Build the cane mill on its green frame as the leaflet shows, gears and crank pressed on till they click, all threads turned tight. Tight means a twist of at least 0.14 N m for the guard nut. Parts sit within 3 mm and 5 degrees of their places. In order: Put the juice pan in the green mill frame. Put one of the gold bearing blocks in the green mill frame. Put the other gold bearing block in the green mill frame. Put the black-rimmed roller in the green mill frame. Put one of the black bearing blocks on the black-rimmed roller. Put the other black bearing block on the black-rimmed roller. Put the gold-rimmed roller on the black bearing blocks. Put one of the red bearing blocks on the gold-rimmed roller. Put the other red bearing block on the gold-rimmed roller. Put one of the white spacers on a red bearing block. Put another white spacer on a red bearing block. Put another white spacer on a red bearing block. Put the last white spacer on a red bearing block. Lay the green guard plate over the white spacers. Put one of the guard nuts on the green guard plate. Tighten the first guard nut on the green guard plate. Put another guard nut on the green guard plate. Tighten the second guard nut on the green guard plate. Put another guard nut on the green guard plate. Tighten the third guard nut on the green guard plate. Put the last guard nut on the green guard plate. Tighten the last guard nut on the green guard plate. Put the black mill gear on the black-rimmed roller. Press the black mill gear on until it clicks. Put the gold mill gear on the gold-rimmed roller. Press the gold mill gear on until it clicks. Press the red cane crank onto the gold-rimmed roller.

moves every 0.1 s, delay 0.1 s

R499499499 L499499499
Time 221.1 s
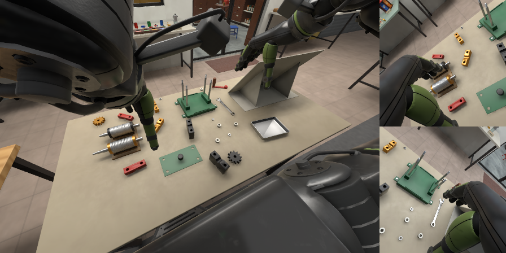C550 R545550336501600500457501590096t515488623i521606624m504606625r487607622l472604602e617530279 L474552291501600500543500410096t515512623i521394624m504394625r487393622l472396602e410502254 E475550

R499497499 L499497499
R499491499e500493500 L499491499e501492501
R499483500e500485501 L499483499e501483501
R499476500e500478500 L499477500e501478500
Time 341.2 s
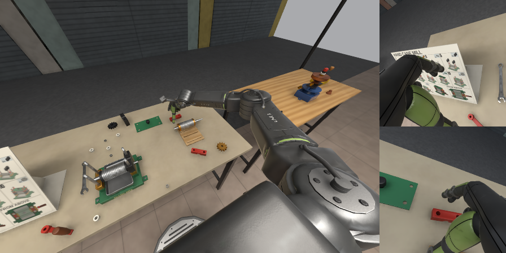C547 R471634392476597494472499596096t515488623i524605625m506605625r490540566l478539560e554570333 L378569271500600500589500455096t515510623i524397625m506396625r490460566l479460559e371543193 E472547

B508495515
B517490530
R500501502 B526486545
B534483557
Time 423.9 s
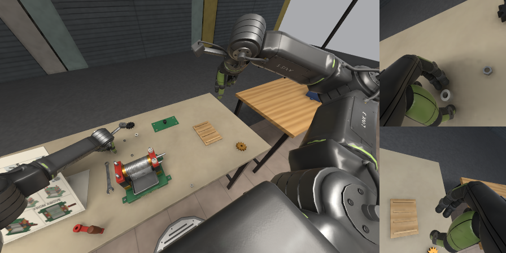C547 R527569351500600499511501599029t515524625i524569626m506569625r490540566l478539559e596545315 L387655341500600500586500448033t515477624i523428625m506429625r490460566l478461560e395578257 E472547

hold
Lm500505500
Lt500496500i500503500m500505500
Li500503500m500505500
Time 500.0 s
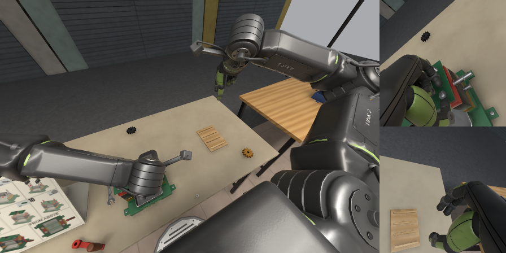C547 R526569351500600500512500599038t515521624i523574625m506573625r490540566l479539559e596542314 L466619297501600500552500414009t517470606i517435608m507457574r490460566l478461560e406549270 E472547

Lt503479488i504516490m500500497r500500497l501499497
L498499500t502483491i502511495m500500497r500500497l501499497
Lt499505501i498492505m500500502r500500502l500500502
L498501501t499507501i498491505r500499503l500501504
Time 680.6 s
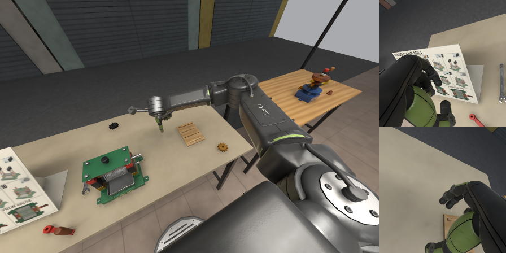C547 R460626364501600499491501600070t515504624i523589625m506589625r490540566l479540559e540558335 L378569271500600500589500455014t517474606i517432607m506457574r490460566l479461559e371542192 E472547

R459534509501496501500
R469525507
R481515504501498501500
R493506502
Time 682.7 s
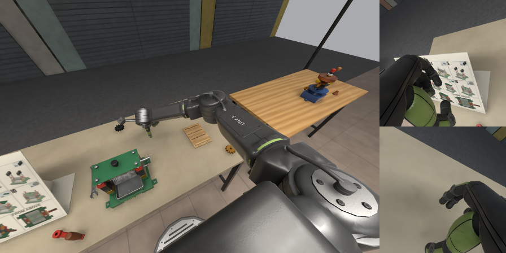C547 R441640368499600500485500599070t515504624i523589625m506589625r490540566l479540559e520569329 L377568271500600500589500455014t517474606i517432607m506457574r490460566l479461559e373542192 E472547

L501499500 B544544500
B544545500
B544544500
B542542500
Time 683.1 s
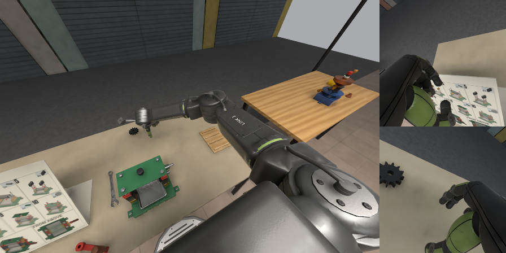C547 R442641368500600500485500599070t515504624i523589625m506589625r490540566l479540559e523569328 L378569271500600499589500455014t517474606i517432607m506457574r490460566l479461559e375541191 E472547

B538537500
R503499500500500500500 B533532499
B525525499
B517517500
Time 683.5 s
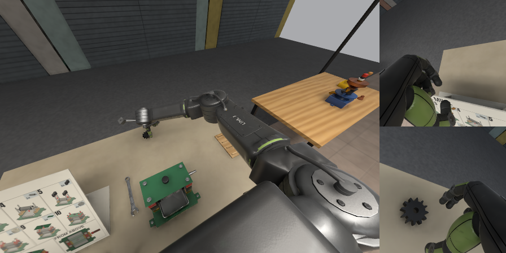C547 R443641368500600500485500599070t515504624i523589625m506589625r490540566l479540559e523569328 L379569271501600499589499455014t517474606i517432607m506457574r490460566l479461559e375541191 E472547

B509509500
R504497498
hold
hold
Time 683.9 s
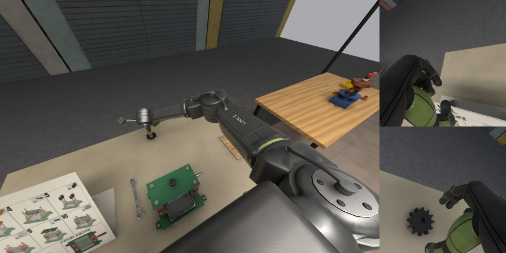C547 R444640368500600500485500599070t515504624i523589625m506589625r490540566l479540559e521569330 L379568271500600500589500455014t517474606i517432607m506457574r490460566l479461559e372541193 E472547

hold
hold
hold
hold
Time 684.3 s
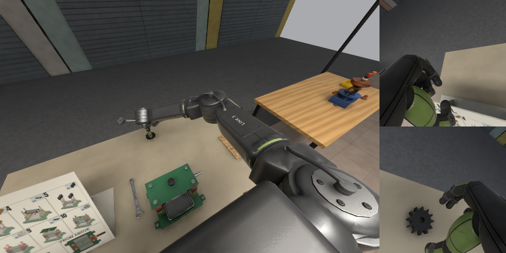C547 R442641368500600500485500599070t515504624i523589625m506589625r490540566l479540559e519569329 L378569271500600500589500455014t517474606i517432607m506457574r490460566l479461559e371542192 E472547

hold
hold
hold
R499501499
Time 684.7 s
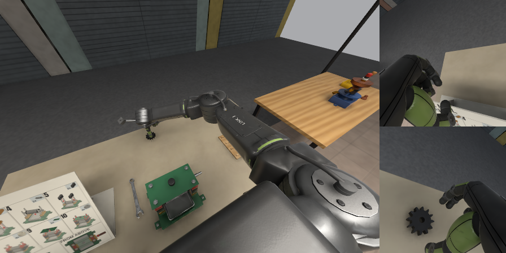C547 R443641368500600500485500599070t515504624i523589625m506589625r490540566l479540559e519569329 L378569271500600500589500455014t517474606i517432607m506457574r490460566l479461559e371541193 E472547

R497503499
R498502500
hold
hold
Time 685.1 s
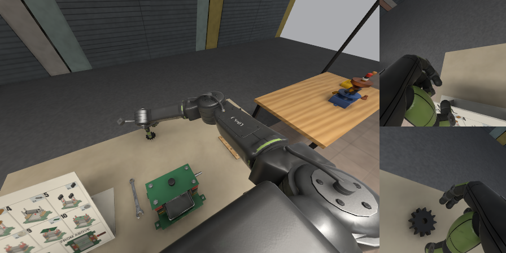C547 R442642368500600500485500599070t515504624i523589625m506589625r490540566l479540559e518570329 L378569271500600500589500455014t517474606i517432607m506457574r490460566l479461559e372541193 E472547

hold
R499509501
R497519503
R497523503
R498522503
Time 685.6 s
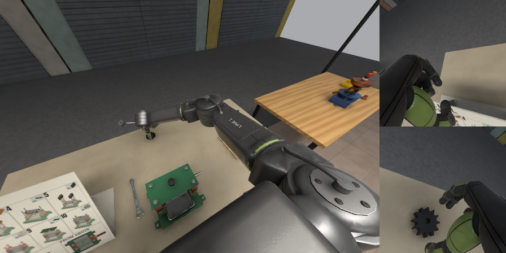C547 R440646369500600500485500599070t515504624i523589625m506589625r490540566l479540559e516572327 L378569271500600500589500455014t517474606i517432607m506457574r490460566l479461559e371541193 E472547

R499516501
R501509500
hold
R501500499
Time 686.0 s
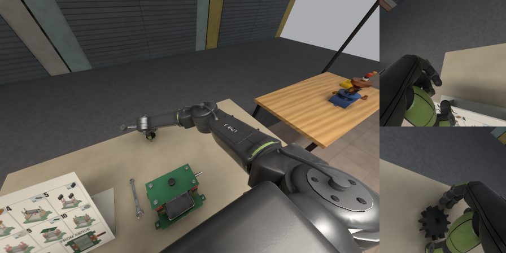C547 R440654370500600500485500599070t515504624i523589625m506589625r490540566l479540559e513577325 L378569271500600500589500455014t517474606i517432607m506457574r490460566l479461559e372541193 E472547

hold
R501499499500500499500
hold
hold
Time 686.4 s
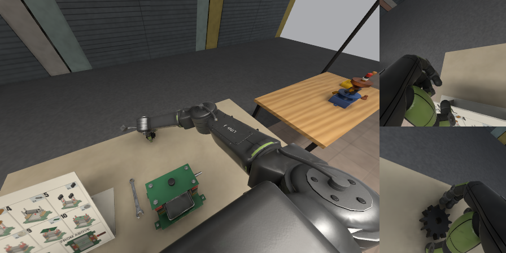C547 R439654369501600500485500599070t515504624i523589625m506589625r490540566l479540559e512577324 L378569271500600500589500455014t517474606i517432607m506457574r490460566l479461559e371541193 E472547

Rt500505500i500494500m500495500
hold
Rt500505500i500494500m500495500
Rt500504500i500495500m500495500
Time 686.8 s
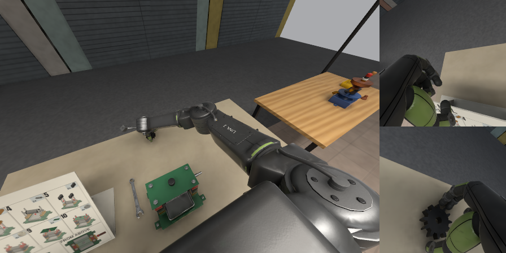C547 R440654369501600500485500599063t515507624i523585625m506586625r490540566l479540559e512577324 L378569271500600500589500455014t517474606i517432607m506457574r490460566l479461559e371541193 E472547

Rt500504500i500495500m500495500
Rt500504500i500495500m500495500
Rt500504500i500495500m500495500
Rt500504500i500495500m500495500
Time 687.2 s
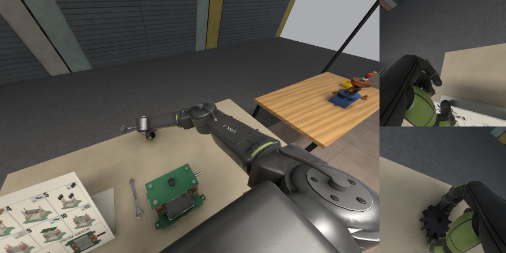C547 R440654369501600500485500599052t515512624i523579625m506580625r490540566l479540559e512577324 L378569271500600500589500455014t517474606i517432607m506457574r490460566l479461559e371541193 E472547

Rt500504500m500495500
Rt500504500i500501500m500495500
Rt499500500i501500500m500499500
Rt500513498i500493499m500495498r500500498l500500499
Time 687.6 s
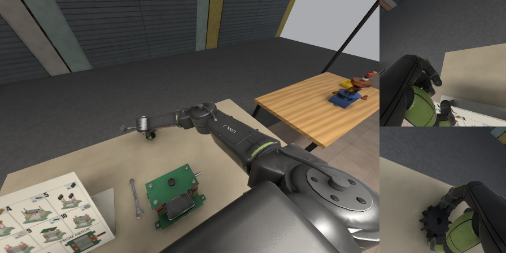C547 R440654369501600500485500599046t515515625i524577625m506575626r490540566l479540559e512577324 L378569271500600500589500455014t517474606i517432607m506457574r490460566l479461559e371541193 E472547

Rt502527494i499486497m500488496r500500497l500500497
Rt503536489i498482496m499483494
R502498500t503534490r500500497l501500498
R502494500t503535489i498481496m499482494r500500497l501501498
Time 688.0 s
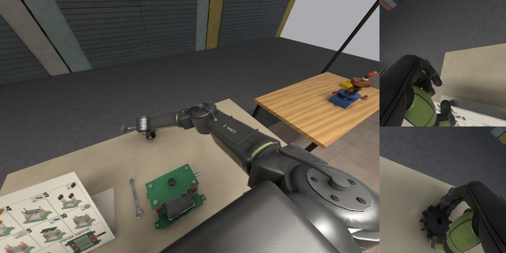C547 R440654369501600500485500599040t515519624i523574625m507573625r490540563l479540557e512577324 L378569271500600500589500455014t517474606i517432607m506457574r490460566l479461559e371541193 E472547

R501489500l500500498
R501483500t503531491i499483496m499484495r500500497l500500498
R501480499t502525494i499487497m499488496l500500498
R501482499t503528493i499485497m499486496r500500497l500501498
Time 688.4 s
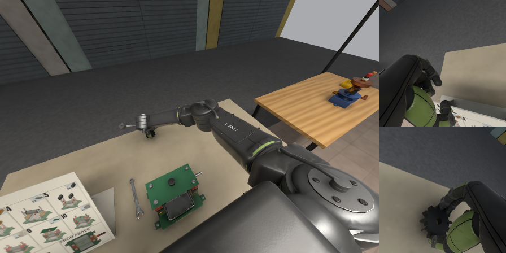C547 R440650369501600500485500599040t515518624i523573625m506572625r491540560l479540554e514575325 L378569271500600500589500455014t517474606i517432607m506457574r490460566l479461559e372541192 E472547

R501487499t503532491i499483496m499485495l500501498
Rt503536488i499481495m499483494r499501498l500501498
R502496500t503536489
Rt503535489l500501499
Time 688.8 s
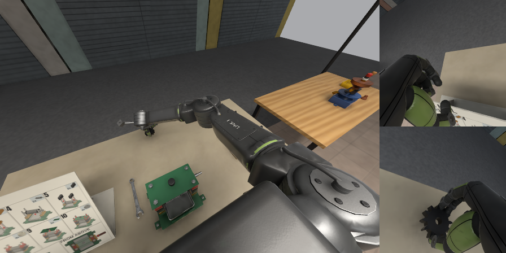C547 R440645369501600500485500599040t515518624i523573625m506572625r490540557l479541552e515572327 L378569271500600500589500455014t517474606i517432607m506457574r490460566l479461559e371541192 E472547

Rr500502499
R504498498500501501500
R517497493496503504500
R533495487491505507500
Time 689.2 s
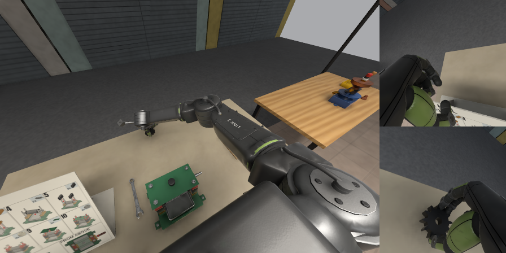C547 R441645369500600499486501599040t515518624i523573625m506572625r490542556l478542551e515572327 L378569271500600500589500455014t517474606i517432607m506457574r490460566l479461559e372541192 E472547

R549494483487507511500
R559493479484508513500
R562493476483508513500
R561493475483508513500 L501499499
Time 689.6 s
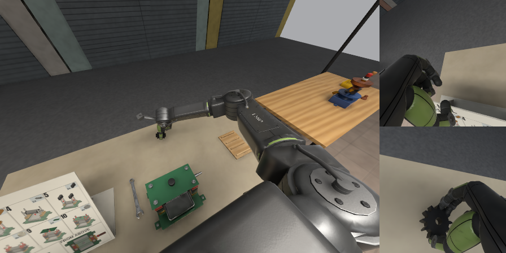C547 R461643360483597481495518598040t515518624i523573625m506572625r490542556l478542551e540570333 L378569271500600500589500455014t517474606i517432607m506457574r490460566l479461559e371541192 E472547

R560493476483509513500
R561493476482509513500
R561494476482508514500
R562494476483508514500
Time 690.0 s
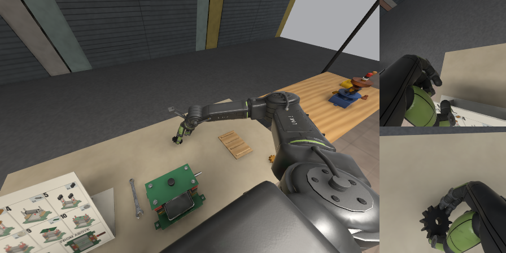C547 R486640350461584462502542591040t515518624i523573625m506572625r490542556l478542551e573569328 L378569271500600500589500455014t517474606i517432607m506457574r490460566l479461559e371542192 E472547

R562494476483509513500
R560494476483509513500
R561495476483509513500
R559496476484509513500
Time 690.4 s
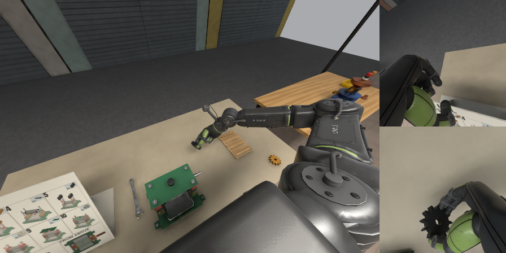C547 R512638339440562450502564577039t515518624i523573625m506572625r490542556l478542551e600564311 L378569271500600500589500455014t517474606i517432607m506457574r490460566l479461559e371542192 E472547

R552495478483509513500
R539492481482510514500
R510486489481511516500
R483482494479511517500
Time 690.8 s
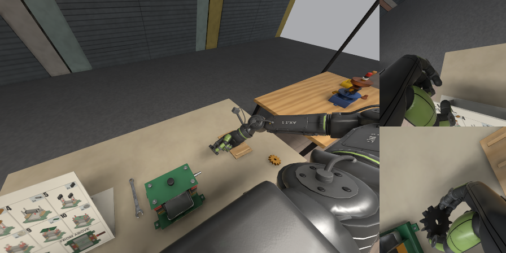C547 R530634330422534448497582558039t515518624i523573625m506573625r490542556l478542551e613557295 L378569271500600500589500455014t517474606i517432607m506457574r490460566l479461559e370542193 E472547

R468485492480510516500
R465493484483509513500
R474506469490506508500
R485518456495502504500t505535489r500501499
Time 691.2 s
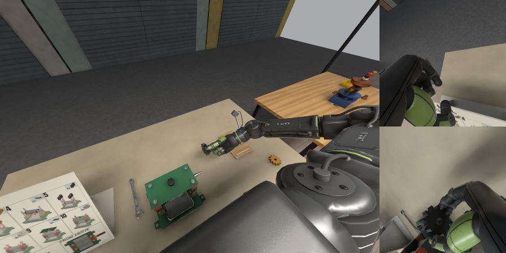C547 R517628325411502455484592535039t515518624i523573625m506573625r490542556l478542551e612559298 L378569271500600499589500455014t517474606i517432607m506457574r490460566l479461559e371542193 E472547

R492524450
R495525451
R497520462
R498513475
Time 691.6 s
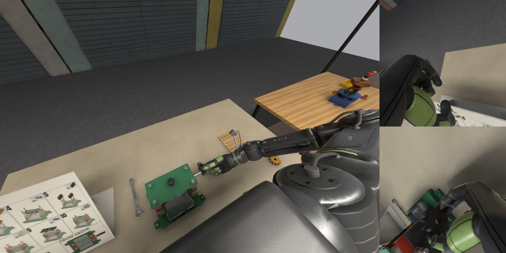C547 R513638305410498456482593533039t516518624i523573625m506572625r490543556l478542551e611562299 L378569271500600500589500455014t517474606i517432607m506457574r490460566l479461559e370542193 E472547

R499505487
hold
R501499500500500499500
hold
